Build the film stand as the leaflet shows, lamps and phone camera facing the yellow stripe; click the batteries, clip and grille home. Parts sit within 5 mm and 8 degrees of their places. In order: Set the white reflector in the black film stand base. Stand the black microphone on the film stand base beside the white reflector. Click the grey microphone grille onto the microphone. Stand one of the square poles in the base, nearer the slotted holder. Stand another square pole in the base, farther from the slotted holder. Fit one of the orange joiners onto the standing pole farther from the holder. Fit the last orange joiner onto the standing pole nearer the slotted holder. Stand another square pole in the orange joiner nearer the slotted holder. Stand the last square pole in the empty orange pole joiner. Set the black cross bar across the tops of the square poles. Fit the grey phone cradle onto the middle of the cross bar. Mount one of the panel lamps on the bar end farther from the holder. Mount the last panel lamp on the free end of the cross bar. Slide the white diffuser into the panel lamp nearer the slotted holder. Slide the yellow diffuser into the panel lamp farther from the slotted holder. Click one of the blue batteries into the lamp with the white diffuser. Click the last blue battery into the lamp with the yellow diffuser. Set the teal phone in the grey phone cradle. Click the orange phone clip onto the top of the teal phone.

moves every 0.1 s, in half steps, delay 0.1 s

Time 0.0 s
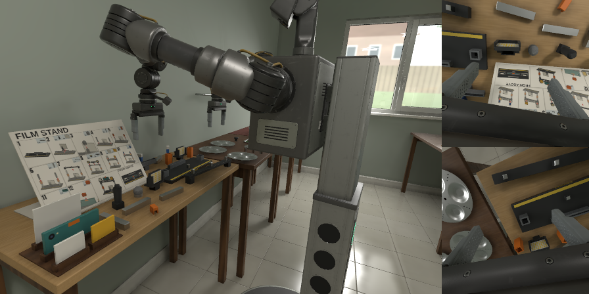C513 R499550572500600500444500417110e556465586 L435550478500600500444500417110e438467419

hold
R500496500 L500496500
R500486500e500486500 L500486500e500486500
R500470500e500470500 L500470500e500470500
R500456500e500458500 L502456499e500458500
R502448499e502452499 L502448499e502452499
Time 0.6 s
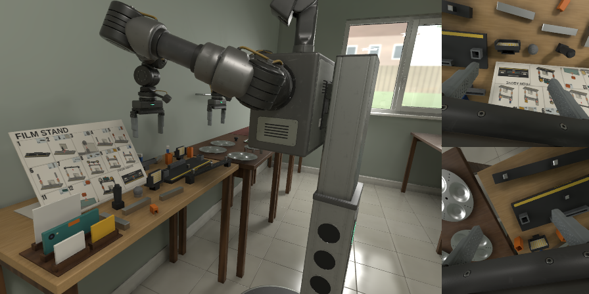C513 R499544572500600500444500417110e556460586 L435544478500600500444500417110e438462419

R502444499e502450499 L500446500e502450499
R500452500e500454500 L500452500e500454500
R500456500e500456500 L500454500e500456500
R500458500e500456500 L500458500e500456500
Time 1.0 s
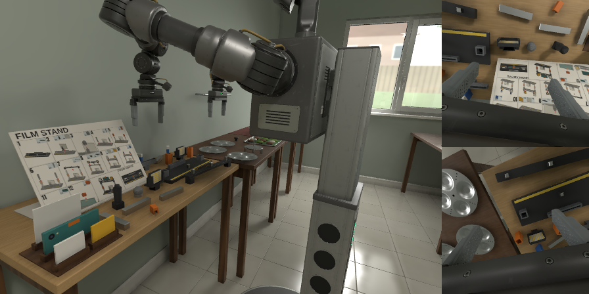C513 R499535572500600500444500417110e556450586 L435535478500600500444500417110e438452418

R500456500e500456500 L500458500e500456500
R500454500e500456500 L501454498e500456500
R499456498e500456500 L500456500e500456500
R499458498e500456500 L500456500e500456500
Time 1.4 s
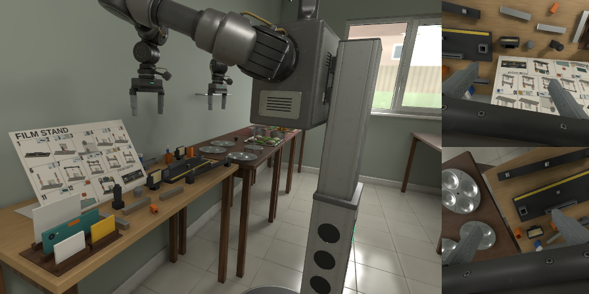C513 R499526572500600500444500417110e556441585 L435526478500600500444500417110e438443418

R500458500e500456500 L500458500e500458500
R500460500e500460500 L500460500e500460500
R500468500e499464502 L500470500e498466501
R502484499e499478502 L502482499e496478501
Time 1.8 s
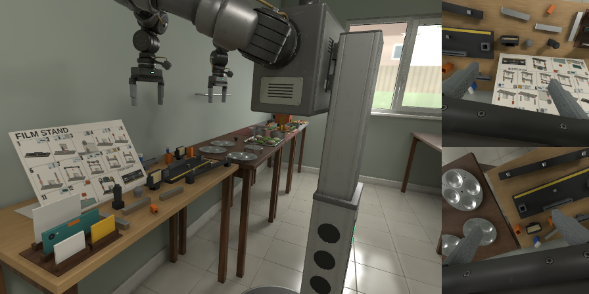C513 R499517572500600500444500417110e556432586 L435517478500600500444500417110e438435419

Le498490501
L500500500
hold
hold
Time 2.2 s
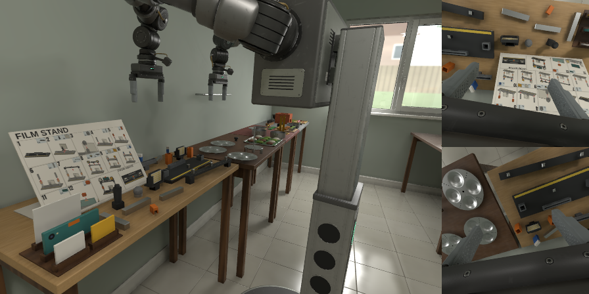C513 R499516572500600500444500417110e556431586 L435516478500600500444500417110e438434419

L499498498
L497504490500504500500
R500498500 L493510481500508500460e500494484
L486520464500516500460e501484473
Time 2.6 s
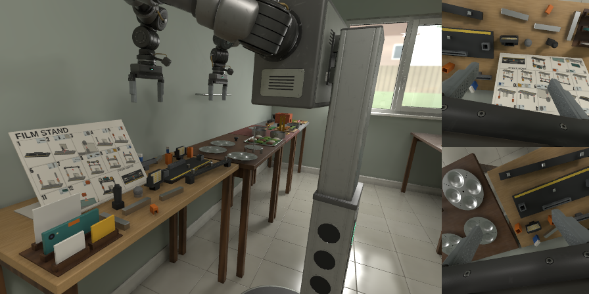C513 R499516572500600500444500417110e556431586 L434518476500600500441500419099e438433417

L480528450500524500460e497490461
L473538435500532500460e490506443
L469544426500536500460
L467548420500538500467
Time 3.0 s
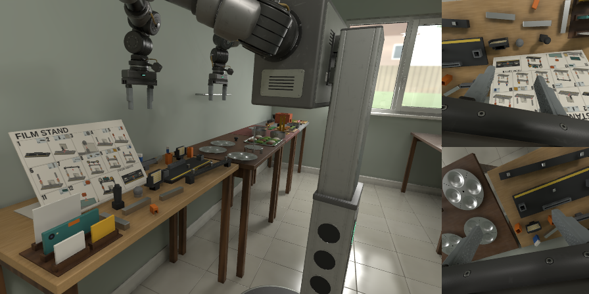C513 R499516572500600500444500417110e556431586 L429524464500600500426500433048e436434407

L467548420500540500500
L467548420500540500500
L468546422500538500500
L469548419500538500500
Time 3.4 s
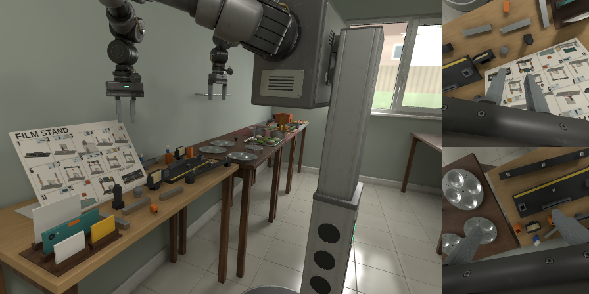C513 R499516572500600500444500417110e556431586 L422535447500600500410500456030e434440393

L470546421500538500500
L468548422500538500500
L468548422500538500500e502548435
L467546420501540502500e505554436
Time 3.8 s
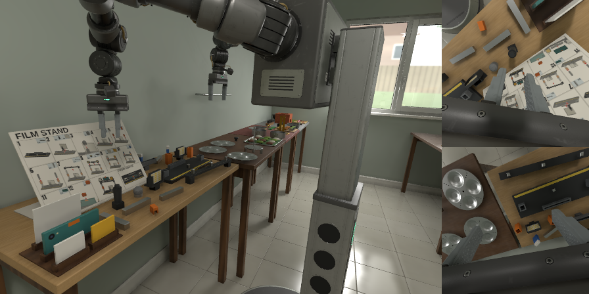C513 R499516572500600500444500417110e556431586 L415546429501600500401501485030e434448380

L467546420501540502500
L468546422500538500500e510542447
L467548420498538501500
L468548422501538502500
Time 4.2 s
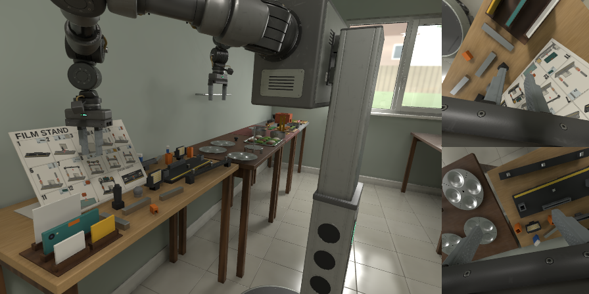C513 R499516572500600500444500417110e556431586 L409555415501600500400501509030e436457368

L468548422501540502500e514538461
L471550425500538500500
L474554430500534500500
L479554448501526502500e504534484
